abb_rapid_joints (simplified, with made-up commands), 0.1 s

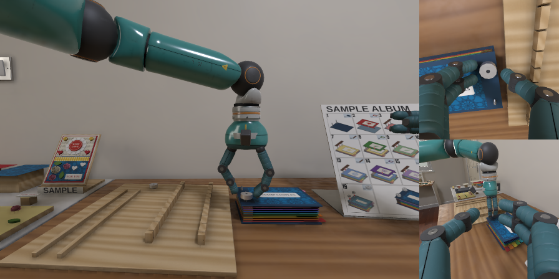R joints 88 21 4 35 105 -98 8, 632 -15 213, -21 98 0, 98 21 0, 26, tips 0 -22 145, 12 21 147, -12 21 146. L joints 111 66 -89 86 -80 77 155, 577 245 70, 1 -1 -100, -37 93 -1, 32, tips 0 25 145, 12 -24 146, -12 -24 146. Torso joints 399. Base. Head 36 4. Camera 172 53 211, 81 58 -8, 58 -81 0
T_ROB_R: MoveAbsJ [87.7,21.2,4.0,34.6,105.1,-98.5,7.9], v10, fine, tool0;
T_ROB_R: g_MoveTo 25.7;
T_ROB_R: Set_thumb [0.0,-22.0,145.4];
T_ROB_R: Set_index [11.5,20.9,146.6];
T_ROB_R: Set_middle [-11.5,20.8,146.4];
T_ROB_L: MoveAbsJ [110.9,66.1,-89.3,86.0,-80.2,77.1,154.7], v10, fine, tool0;
T_ROB_L: g_MoveTo 31.9;
T_ROB_L: Set_thumb [0.0,25.0,145.3];
T_ROB_L: Set_index [11.5,-24.1,146.3];
T_ROB_L: Set_middle [-11.5,-23.9,146.0];
Set_torso [398.7];
Set_base [0.0,0.0,0.0];
Set_head [35.5,4.4];

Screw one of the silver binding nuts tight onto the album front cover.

T_ROB_R: MoveAbsJ [87.7,21.2,4.0,34.5,105.2,-98.5,7.8], v20, fine, tool0;
T_ROB_R: g_MoveTo 26.0;
T_ROB_R: Set_thumb [0.0,-22.1,145.4];
T_ROB_R: Set_index [11.5,20.6,146.6];
T_ROB_R: Set_middle [-11.5,20.9,146.3];
T_ROB_L: MoveAbsJ [110.6,65.8,-89.6,85.8,-80.4,76.6,162.8], v30, fine, tool0;
T_ROB_L: g_MoveTo 32.3;
T_ROB_L: Set_thumb [0.0,25.3,145.3];
T_ROB_L: Set_index [11.5,-24.0,146.3];
T_ROB_L: Set_middle [-11.5,-23.4,146.0];
Set_base [0.2,0.2,0.0];
